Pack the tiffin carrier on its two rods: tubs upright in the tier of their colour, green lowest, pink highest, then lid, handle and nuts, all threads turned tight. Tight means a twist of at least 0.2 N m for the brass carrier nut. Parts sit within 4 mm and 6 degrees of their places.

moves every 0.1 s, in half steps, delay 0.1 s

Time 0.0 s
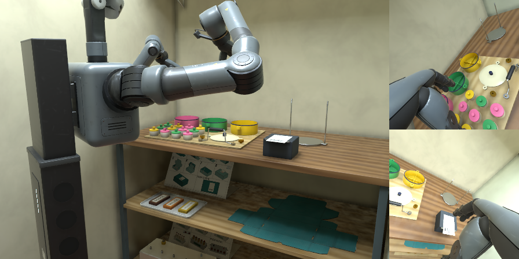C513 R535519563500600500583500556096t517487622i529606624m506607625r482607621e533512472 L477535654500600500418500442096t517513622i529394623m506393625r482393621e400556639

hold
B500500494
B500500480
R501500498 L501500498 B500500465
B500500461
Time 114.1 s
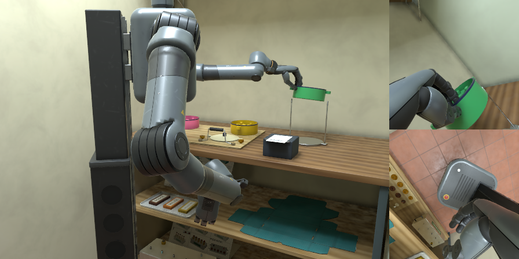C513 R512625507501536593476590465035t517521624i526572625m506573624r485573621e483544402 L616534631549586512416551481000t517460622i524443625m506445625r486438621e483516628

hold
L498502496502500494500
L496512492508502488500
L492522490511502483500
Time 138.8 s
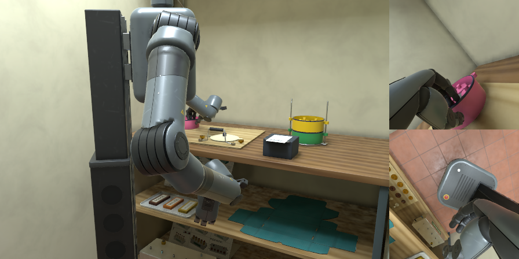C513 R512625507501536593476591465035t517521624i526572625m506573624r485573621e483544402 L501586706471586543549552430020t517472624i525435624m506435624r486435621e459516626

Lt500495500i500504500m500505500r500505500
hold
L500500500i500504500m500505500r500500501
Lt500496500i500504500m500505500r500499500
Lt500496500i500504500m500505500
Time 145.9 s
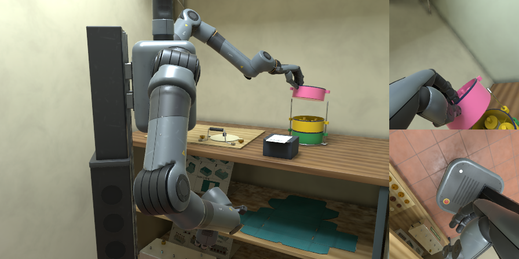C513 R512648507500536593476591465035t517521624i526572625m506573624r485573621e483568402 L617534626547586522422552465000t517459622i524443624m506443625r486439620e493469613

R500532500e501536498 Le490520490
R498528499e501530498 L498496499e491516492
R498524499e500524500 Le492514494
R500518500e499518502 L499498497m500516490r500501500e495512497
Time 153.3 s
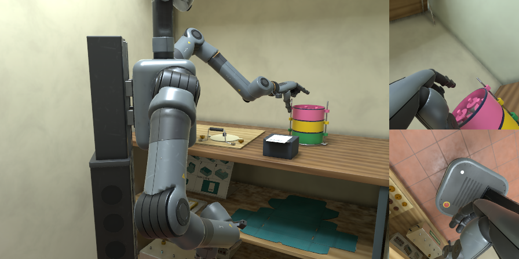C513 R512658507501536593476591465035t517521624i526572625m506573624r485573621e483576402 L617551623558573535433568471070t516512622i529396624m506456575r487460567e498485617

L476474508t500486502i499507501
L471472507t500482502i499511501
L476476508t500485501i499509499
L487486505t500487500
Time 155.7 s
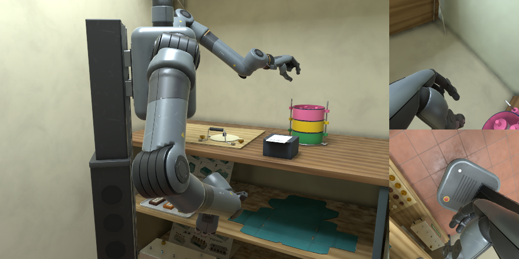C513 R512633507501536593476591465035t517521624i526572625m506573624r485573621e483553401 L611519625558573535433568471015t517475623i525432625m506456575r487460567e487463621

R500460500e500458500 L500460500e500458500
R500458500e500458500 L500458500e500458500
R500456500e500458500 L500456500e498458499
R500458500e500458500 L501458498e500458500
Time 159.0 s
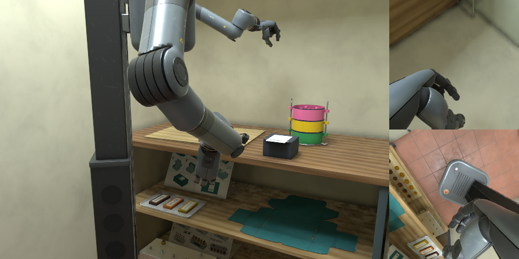C513 R512591507501536593476591465035t517521624i526572625m506573624r485573621e483510401 L587488661538580546434558453015t517475623i525432625m506456575r487460567e467438630

L412570580493482517500e438576506
L411584568489484517500e432586500
L408598554485486519500e439588490
L409606538484490520500e442590482
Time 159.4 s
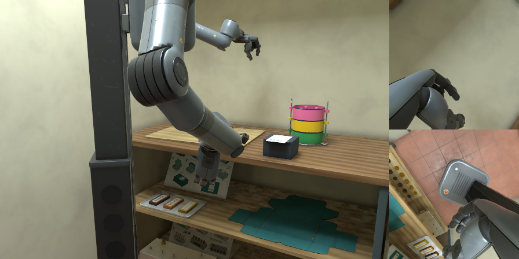C513 R512591507501536593476591465035t517521624i526572625m506573624r485573621e483510402 L569505674523587543433546442015t517475623i525432625m506456575r487460567e453456630

L414616519482492519500e448596474
L422618501480496518500e453596466
L431618484479500517500e462594460
L441618470477502516500e471592454
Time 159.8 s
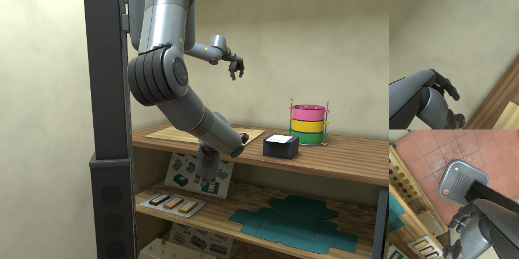C513 R512592507501536593476591465035t517521624i526572625m506573624r485573621e483510402 L549534675508596528429525434015t517475623i525432625m506456575r487460567e443477622

L452612457478504514500e478584451
L462604450479506510500e482574449
L469594443480508508500e487568448
L479580442481508507500e493558449
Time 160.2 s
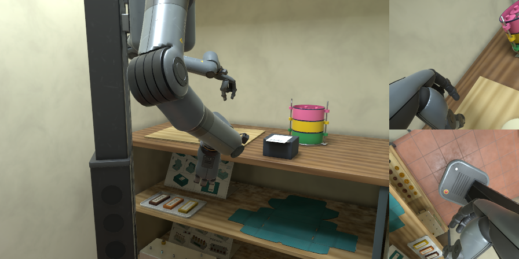C513 R512591507501536593476591465035t517521624i526572625m506573624r485573621e483510401 L541554665502599514425511434015t517475623i525432625m506456575r487460567e438494611

L486570442485508504500e497550454
L491560446486508503500e498542460
L494546455487508501500e499532466
L498532464490506500500e501524474
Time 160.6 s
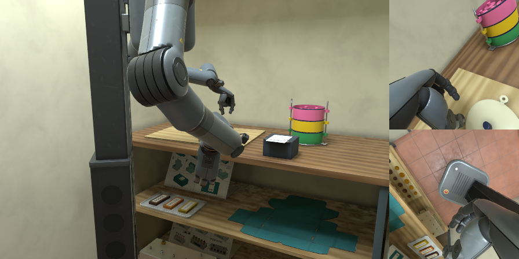C513 R512591507501536593476591465035t517521624i526572625m506573624r485573621e483510402 L539568653500600503421502438015t517475623i525432625m506456575r487460567e438504602

L500520476494504501500e501516484
L499510487e501508491
hold
hold
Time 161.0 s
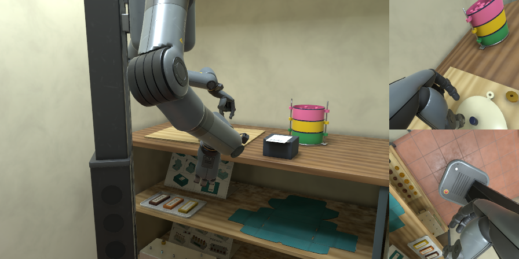C513 R512591507501536593476591465035t517521624i526572625m506573624r485573621e483510401 L538571649500600500420500440015t517475623i525432625m506456575r487460567e438506599

hold
L496516502
L493536503
L494552501
L496558499
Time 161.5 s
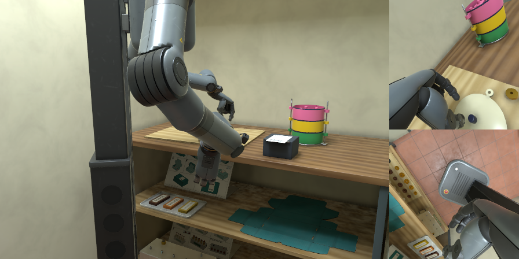C513 R512591507501536593476591465035t517521624i526572625m506573624r485573621e483510402 L537578650500600500420500440015t517475623i525432625m506456575r487460567e440508598

L497550501498500499500
L500538500
L500520500
hold
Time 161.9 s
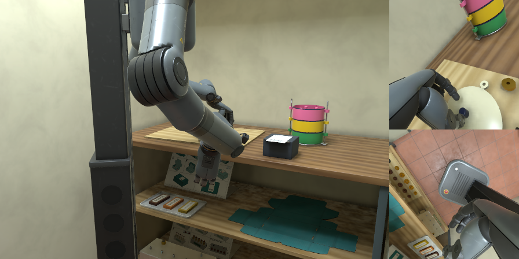C513 R512591507501536593476591465035t517521624i526572625m506573624r485573621e483510402 L537586650500600499420500440015t517475623i525432625m506456575r487460567e442511596

hold
L497518501502500501500t500498500i500503500
L494534501t500496500i500505500
L497526501t500496500
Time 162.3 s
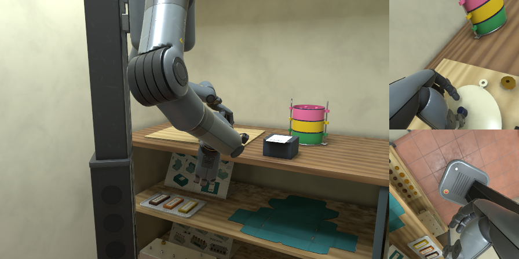C513 R512591507501536593476591465035t517521624i526572625m506573624r485573621e483510402 L537589650500600500420500440013t517474623i525433625m506456575r487460567e443512595

L500510500t500496500i500505500
Lt500497500i500505500
Lt500497500i500505500
L500498500t500502500i500505500
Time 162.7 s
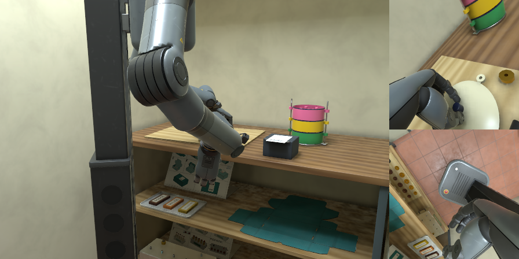C513 R512591507501536593476591465035t517521624i526572625m506573624r485573621e483510402 L536591650500600500420500440006t517470623i525440625m506456575r487460567e444512595

L500494500t500498500i500503499m500500499r500500499
L500472500t500492498i499508497m500500497r500500498
L500444500t501485496i499511495r500500497
L500416500i499511495m500500497r500500497
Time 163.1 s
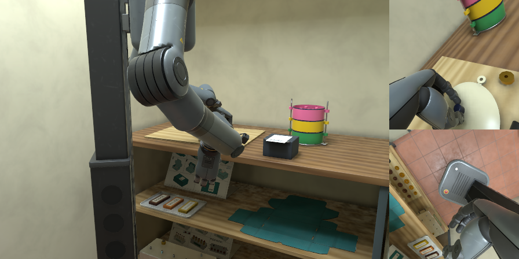C513 R512591507501536593476591465035t517521624i526572625m506573624r485573621e483510402 L537585650500600500420500440000t517464622i524448623m506456573r487460565e441510596

L506400499t501491497i499508497m500500497r500500497
L529408496500502500500t500506502i501493503m500500503r500500503
R500500500 L532450495t500503503i500496504
L517486500t500502502i500498502r500500503
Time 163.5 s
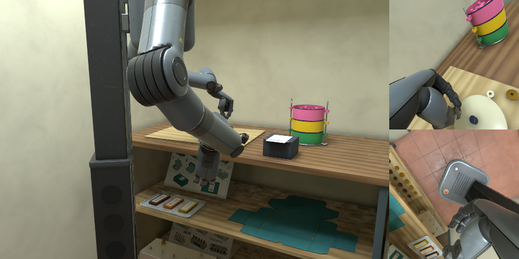C513 R512591507501536593476591465035t517521624i526572625m506573624r485573621e483510402 L541568649501600501420501440000t517463622i524447623m506456573r487460565e439506600

Lt500497501i500503501m500500501
Lt500495500i500504500
Lt500495500
L496504499t500503500i501495499 B500500500
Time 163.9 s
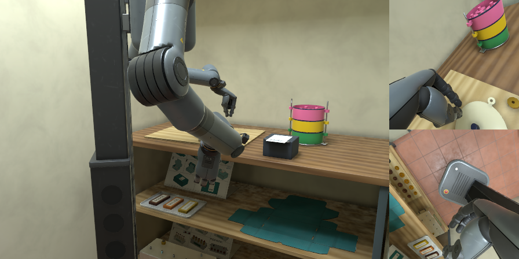C513 R512591507501536593476591465035t517521624i526572625m506573624r485573621e483510402 L541568649500600500420500440000t517461624i524448626m506456575r487460567e440506601

L486522503t500510500i501488500
L476544503t500514500i501485500
L476564503500498500500
L484572502
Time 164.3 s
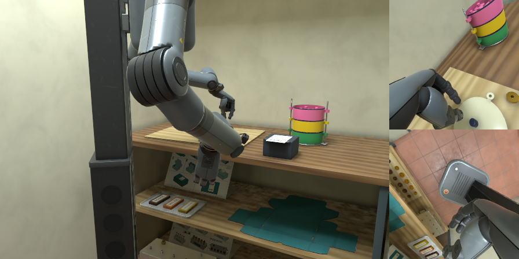C513 R512591507501536593476591465035t517521624i526572625m506573624r485573621e483510401 L538574650500600500420500440009t517471624i525436625m506456575r487460567e439508598

L493562500
L498542499
L501520498
hold
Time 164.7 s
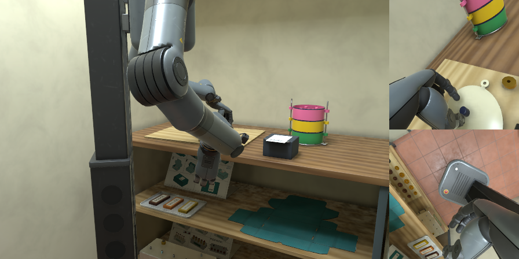C513 R512591507501536593476591465035t517521624i526572625m506573624r485573621e483510402 L536586650500600500420500440014t517475624i525433625m506456575r487460567e442511596

L500500500
hold
L500506500t500495500i499506500
L499522502t500494500i499507500
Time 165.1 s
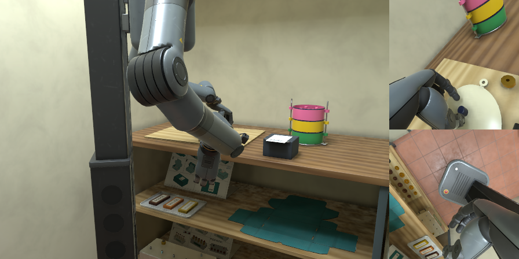C513 R512591507501536593476591465035t517521624i526572625m506573624r485573621e483510402 L536587650500600500420500440010t517473624i525435626m506456575r487460567e442511595

L499532502t500494500i499507500
L499522502t500495500i499508499
L500508500t500500499i499507500
Lt501495499i500506498m500500499
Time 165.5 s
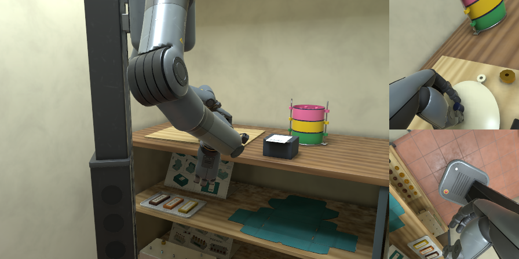C513 R512591507501536593476591465035t517521624i526572625m506573624r485573621e483510402 L536591650500600500420500440005t516470624i525441626m506456575r487460567e444513595

Lt501488496i499511495m500500497r500500497
Lt502482495i499515493
L500492500m500500497r500500497
L500466500500502500500i499516494m500500497r500500497
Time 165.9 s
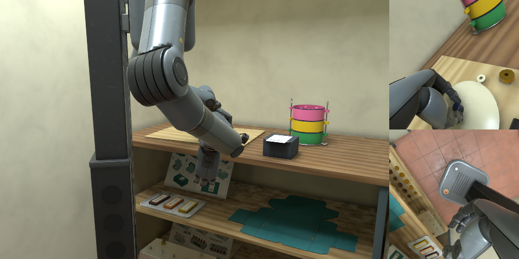C513 R512591507501536593476591465035t517521624i526572625m506573624r485573621e483510402 L536591650500600500420500440003t515468623i524442625m506456572r487460564e443512595

L500436500t504484495m500500497r500500497
L499410502m500500497r500500497
L510398500
L539406495498502499500i499516493m500500497r500500497
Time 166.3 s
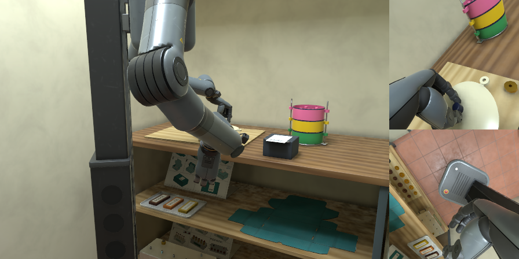C513 R512591507501536593476591465035t517521624i526572625m506573624r485573621e483510402 L538571650500600500420500440003t514468623i524442625m506456568r487460560e438507598

L569422491500504500500
L589434490500506500500t506485495m500500497r500499498e556498543
L597442489e568500542
L596444487500504500500
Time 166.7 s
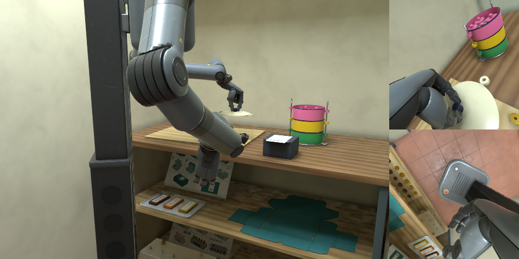C513 R512591507501536593476591465035t517521624i526572625m506573624r485573621e483510401 L555558648500600500418500443003t515468623i524442625m506456565r487459558e449506607

L594444486500506500500m500499498r500499499
L594442486
L594444486500504500500
L597444486500506500500
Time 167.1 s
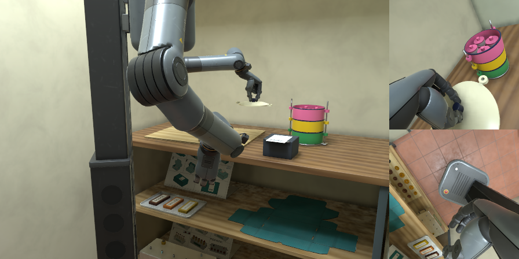C513 R512591507501536593476591465035t517521624i526572625m506573624r485573621e483510401 L578545645500600500416500446003t516468623i524442625m506455563r487458557e467506613

L598448487501506498500
L601452486501504498500
L601460486500504500500
L604472486500506500500
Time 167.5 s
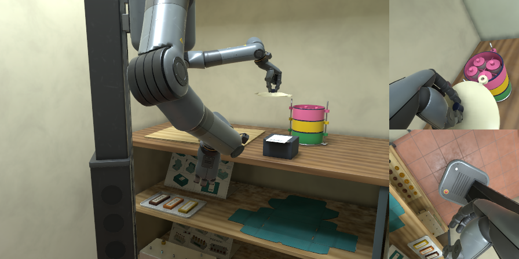C513 R512591507501536593476591465035t517521624i526572625m506573624r485573621e483510402 L598536643500600500414500449003t516468623i524442625m506455563r487458557e489502615

L608482484501506498500
L609492482501506498500
L608498484501506498500
L608502484
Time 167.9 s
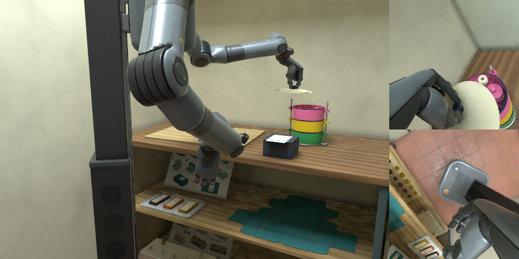C513 R512591507501536593476591465035t517521624i526572625m506573624r485573621e483510402 L622534640499600499412499453004t516468623i524442625m506455563r487458557e513496609

L598504484502504497500
L576502488
L549500492501502498500
L522500496501502498500
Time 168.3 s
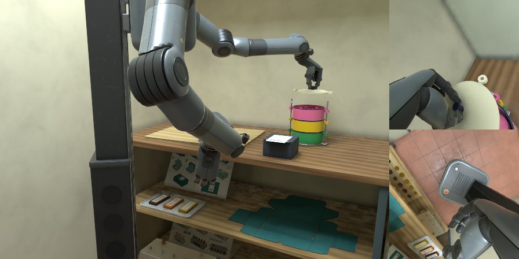C513 R512592507501536593476591465035t517521624i526572625m506573624r485573621e483510402 L639535637500600499411500454004t516468623i524442625m506455563r487458557e532486599

hold
hold
hold
hold
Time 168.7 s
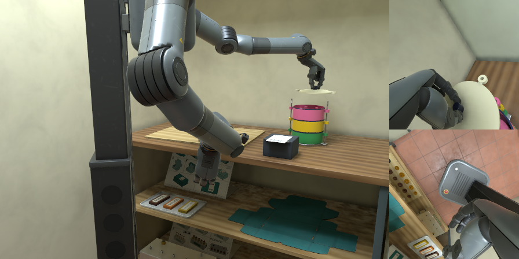C513 R512591507501536593476591465035t517521624i526572625m506573624r485573621e483510402 L639535637500600500411500455004t516468623i524442625m506455563r487458557e532485598

hold
hold
L498500499
hold
